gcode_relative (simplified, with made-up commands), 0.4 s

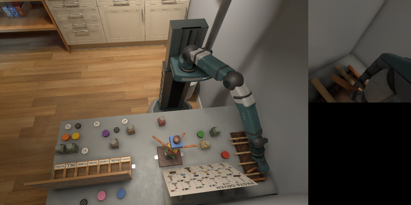R 754 312 57, 3 16 -99, 98 21 6, 0, tips 13 35 124, 16 56 125, 7 45 63. Base. Camera 838 -374 1115, -50 10 -86, 14 99 3

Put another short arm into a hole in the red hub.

G91 G1 X-12.1 Y-37.2 Z26.6 A3.8 B3.9 C-8.4 S0.0
